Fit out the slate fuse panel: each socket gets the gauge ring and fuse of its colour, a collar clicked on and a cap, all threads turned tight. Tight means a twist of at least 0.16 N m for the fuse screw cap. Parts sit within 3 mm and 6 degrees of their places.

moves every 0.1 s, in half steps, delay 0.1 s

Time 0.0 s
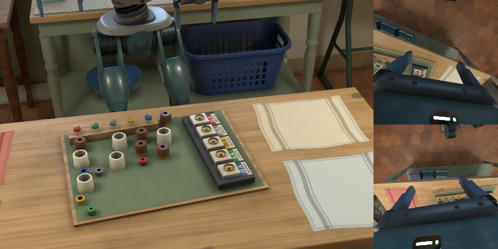C535 R400684676500600500595500532110e339648715 L506699679500600500594500533110e555655735

hold
B503501502
B511503506
B523506513
B535509519
B544512525
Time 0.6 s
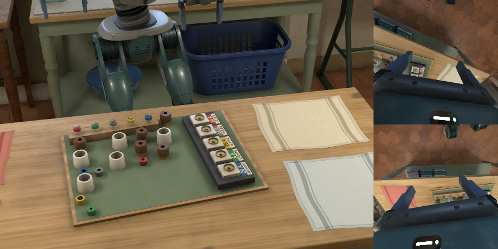C535 R406684670500600500594500534110e343648709 L512698675500600499594500535110e559655733

B552514529
B558516533
B563518535
B565518537
B565518537
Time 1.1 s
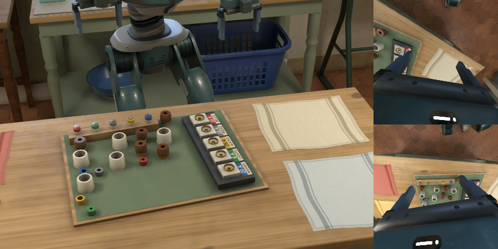C535 R438684641500600500589500545110e369648675 L542699658500600500589500546110e580655722

B562517535
B559517533
B552515530
B543512525
B534509520
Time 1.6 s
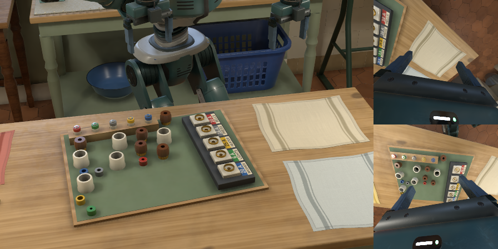C535 R475685614499600500583501555110e403648639 L577699644500600500583500556110e607655712

B524506513
B512503507
hold
hold
hold
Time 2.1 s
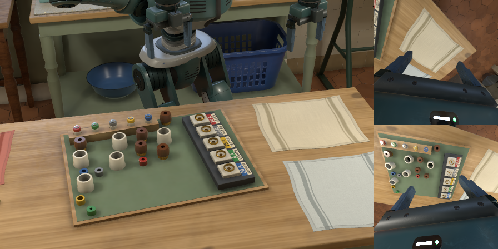C535 R485684608500600500581500558110e416648628 L586699642500600500581500559110e616655710

hold
hold
E490503
E465510
E433520
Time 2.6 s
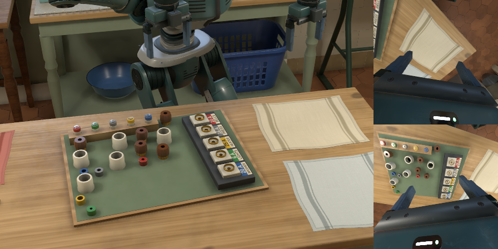C535 R485684608500600500581500558110e416648628 L586699642500600500581500559110e616655710

E408527
E400530
E415525
E445516
hold
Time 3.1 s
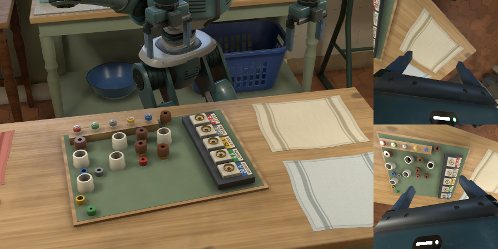C535 R485684608500600500581500558110e416648628 L586699642500600500581500559110e616655710

hold
hold
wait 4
R500502500
R502504500
R502508500502498500500e501514492
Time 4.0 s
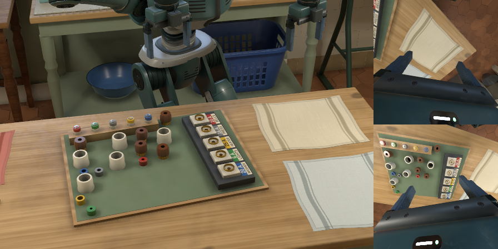C535 R485685608500600500581500558110e416648628 L586699642500600500581500559110e616655710

R504514500502496498500e501524488
R504518500e499528488
R502520500501498496500e499528490
R502522498503498496500e497536488
R498526496503498496500e493540491
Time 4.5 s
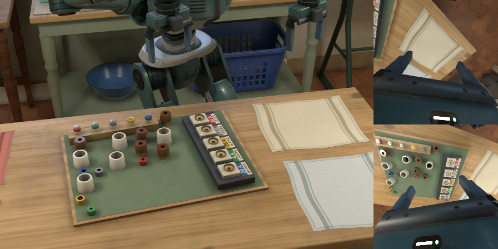C535 R486688608501600501580498560110e416654625 L586699642500600500581500559110e616655710

R495528495503500496500e493546491
R491528495501502496500e489546495
R485528494501504496500e484544502
R481526492500506498500e481540506
R474526489500508498500e483538508
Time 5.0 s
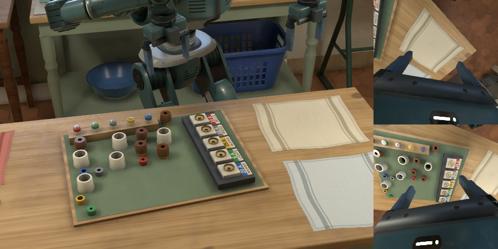C535 R484695607505600503580494559110e413665624 L586699642500600500581500559110e616655710

R472524489498510498500e479534513
R469522490496512500500e478530515
R467518490496512502500e480524515
R467514490496510502500e480516517
R469512492496510502500e482510516
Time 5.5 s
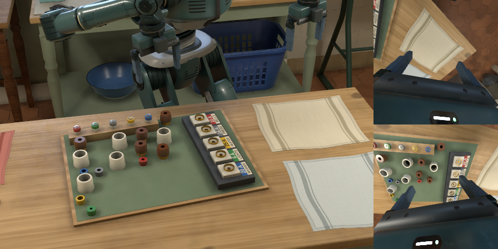C535 R477701604506600501585495552110e408673627 L586699642500600500581500559110e616655710

R471510494497510504500e484506516
R475508495497508504500e486504514
R479504495496506502500e487504512
R485502496498504502500
R492502497
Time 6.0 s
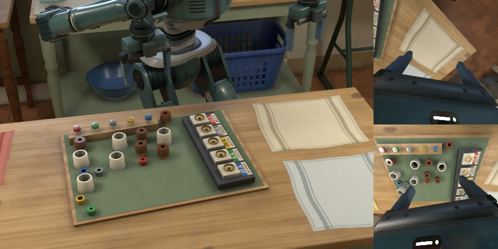C535 R470704602503600497589499545110e404675632 L586699642500600500581500559110e616655710

hold
hold
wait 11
R498500502
hold
hold
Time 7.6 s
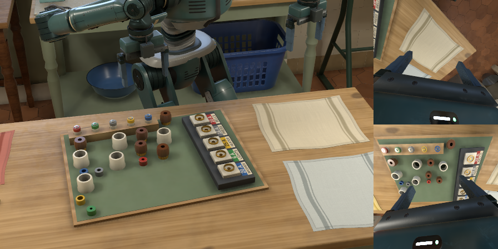C535 R468704602502600497590500544110e403675632 L586699642500600500581500559110e616655710

hold
R488512487500506500460
R476528473500514500460
R460544457500528502460
R449556444500542502460
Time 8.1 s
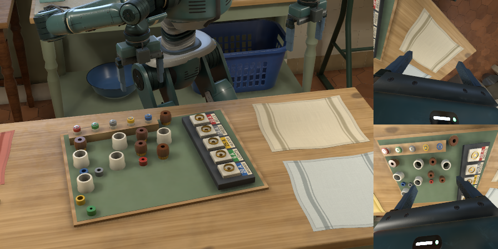C535 R465707599502600497593500538093e402676634 L586699642500600500581500559110e616655710

R442564437500552502460
R440568435500560500460
R440570435500564500462
R439570433500566502500
R437570433500566502500
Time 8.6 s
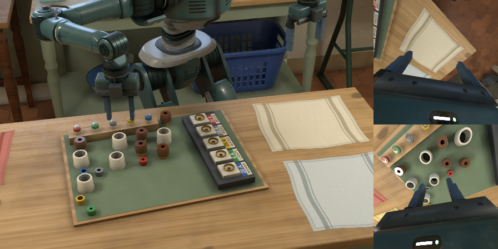C535 R450725582500600498599500487048e399677637 L586699642500600500581500559110e616655710

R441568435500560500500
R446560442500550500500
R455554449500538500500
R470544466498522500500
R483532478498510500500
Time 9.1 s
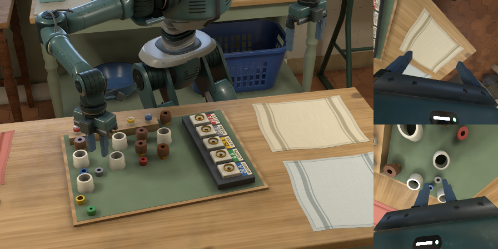C535 R436741567499600500583501445033e402678633 L586699642500600500581500559110e616655710

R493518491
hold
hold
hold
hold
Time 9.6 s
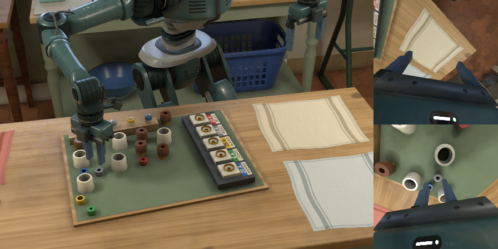C535 R435744565499600499582501443033e403679632 L586699642500600500581500559110e616655710

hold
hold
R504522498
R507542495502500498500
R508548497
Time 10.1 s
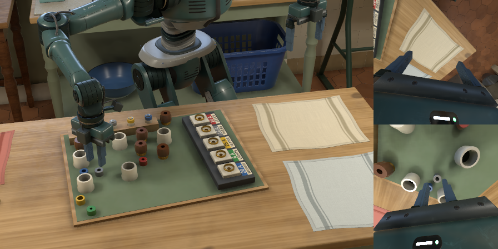C535 R435747565499600500582501443033e403679632 L586699642500600500581500559110e616655710

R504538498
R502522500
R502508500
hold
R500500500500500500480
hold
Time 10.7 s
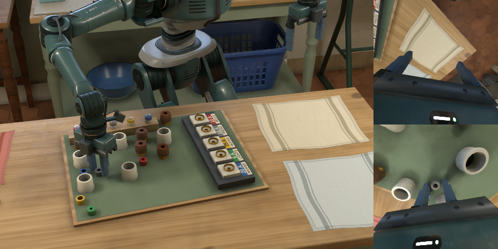C535 R436754564500600500582500443033e405681630 L586699642500600500581500559110e616655710

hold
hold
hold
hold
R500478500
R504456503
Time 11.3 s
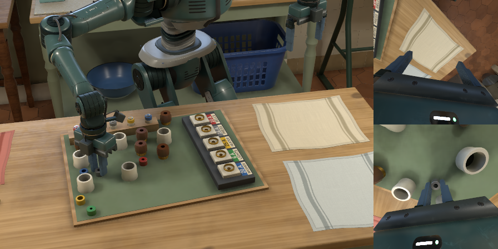C535 R436754564500600500582500443023e405681630 L586699642500600500581500559110e616655710

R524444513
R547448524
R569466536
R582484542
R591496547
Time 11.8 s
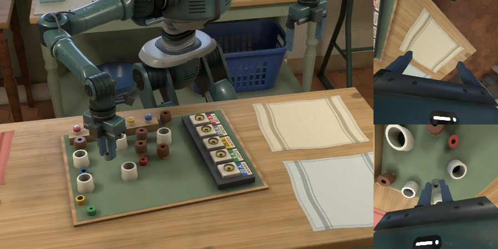C535 R445742569500600500582500443023e404679631 L586699642500600500581500559110e616655710

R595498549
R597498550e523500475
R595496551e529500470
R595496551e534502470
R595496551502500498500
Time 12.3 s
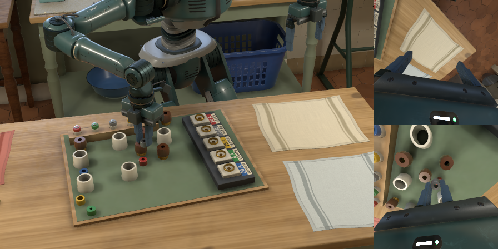C535 R469741582499600499582500443023e410680626 L586699642500600500581500559110e616655710

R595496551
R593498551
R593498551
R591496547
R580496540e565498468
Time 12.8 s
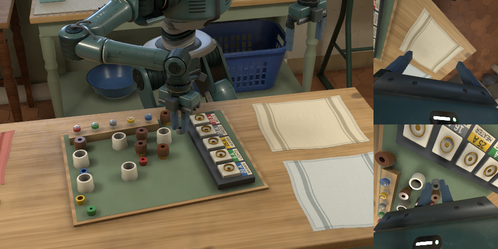C535 R494740595499600500582500443023e423682616 L586699642500600500581500559110e616655710

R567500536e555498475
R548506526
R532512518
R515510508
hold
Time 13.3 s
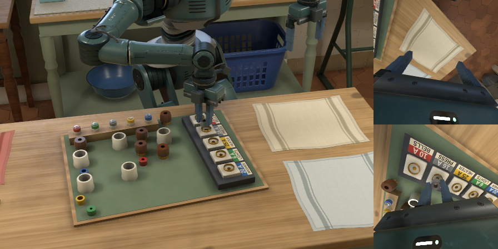C535 R510741603499600499582500443023e436683610 L586699642500600500581500559110e616655710

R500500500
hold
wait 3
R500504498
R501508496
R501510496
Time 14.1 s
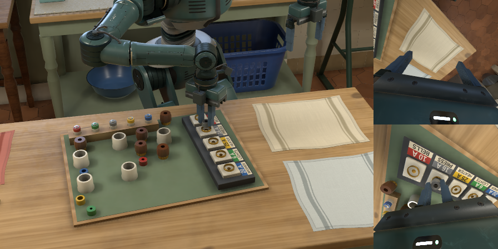C535 R511742603500600499582500443023e437684610 L586699642500600500581500559110e616655710

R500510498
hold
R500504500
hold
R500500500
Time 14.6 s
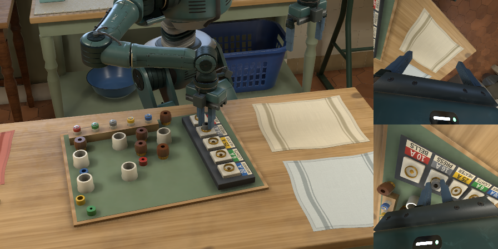C535 R511744603500600499582500443023e437684610 L586699642500600500581500559110e616655710

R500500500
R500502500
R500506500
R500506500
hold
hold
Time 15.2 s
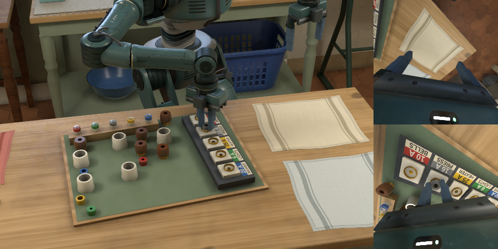C535 R511745603500600499582500443023e437685610 L586699642500600500581500559110e616655710

R500500500500500500510
hold
hold
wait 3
R496480499
R487462492
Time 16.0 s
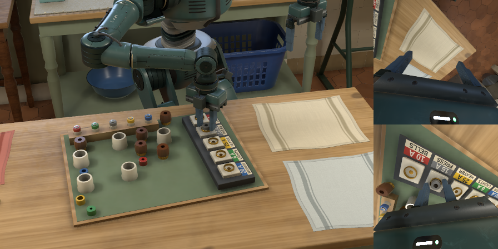C535 R511745603500600499582500443033e437685610 L586699642500600500581500559110e616655710

R467464478
R447478466
R428494455
R417506450
R411510447
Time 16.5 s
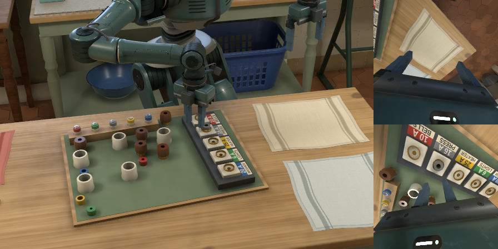C535 R500738596500600499582500443033e428682614 L586699642500600500581500559110e616655710

R410510445
R410510443
R413510446
R424510453498500502500
R435512460
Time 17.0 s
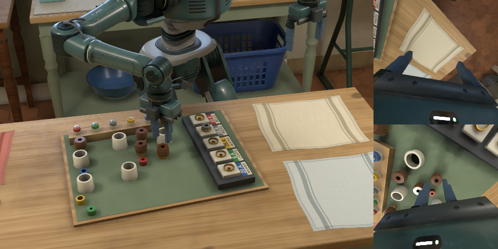C535 R477741582500600500582500443033e414681622 L586699642500600500581500559110e616655710

R452514472
R467516480
R483512490
hold
R500500500
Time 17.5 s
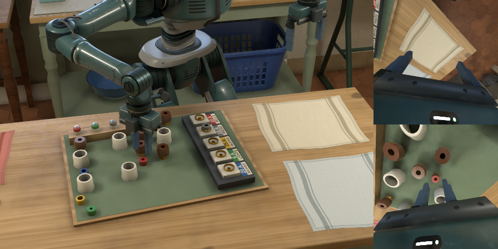C535 R466744575500600500582500443033e411681625 L586699642500600500581500559110e616655710

hold
hold
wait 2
R500520500
R500542500
R500548500502500500500
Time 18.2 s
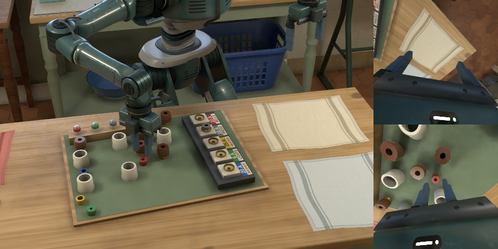C535 R466747575499600500582501443033e411681625 L586699642500600500581500559110e616655710

R500538500
R500522500
hold
hold
R500498500500500500480
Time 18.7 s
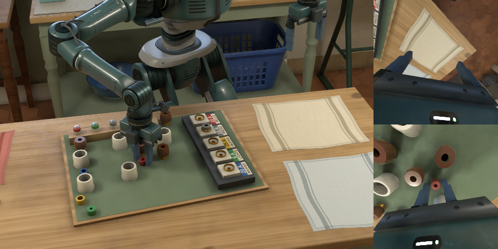C535 R466754575500600500582501443033e412683624 L586699642500600500581500559110e616655710

hold
hold
hold
hold
hold
R500478500
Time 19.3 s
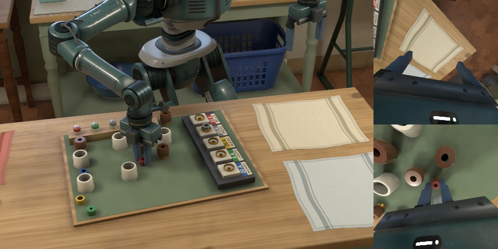C535 R466753575500600500582501443022e412683624 L586699642500600500581500559110e616655710

R502456502
R514440512
R528436527
R544454547
R558478561e509492491
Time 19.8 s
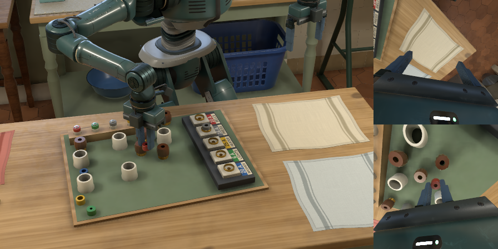C535 R469741579500600500582500443022e411681625 L586699642500600500581500559110e616655710

R569494572e518494484
R574498577
R572500580
R572498578
R572498578
